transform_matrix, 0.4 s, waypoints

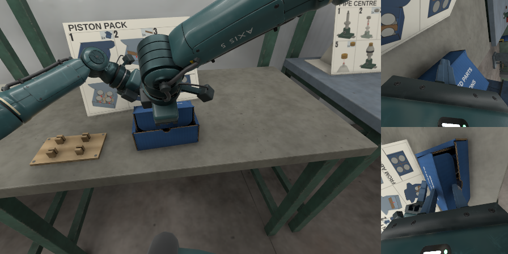R 492 9 926, 57 4 -82, -82 -6 -57, 37. L 611 26 889, 9 -74 -67, -56 -59 58, 0. Base. Head -7 40. Camera 113 -11 1193, 76 -10 -65, -13 -99 0
right matrix: 0.073 -0.819 0.570 0.492 -0.997 -0.059 0.043 0.009 -0.002 -0.571 -0.821 0.926; gripper: 0.037
left matrix: 0.820 -0.564 0.094 0.611 -0.321 -0.590 -0.741 0.026 0.473 0.578 -0.665 0.889; gripper: 0.000
base: 0.000 0.000 0.000
head: -0.127 0.703

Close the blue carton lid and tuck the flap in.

right matrix: 0.073 -0.826 0.559 0.489 -0.997 -0.060 0.041 0.009 0.000 -0.561 -0.828 0.917; gripper: 0.052
left matrix: 0.820 -0.564 0.091 0.611 -0.322 -0.588 -0.742 0.026 0.472 0.579 -0.665 0.889; gripper: 0.002
head: -0.125 0.703
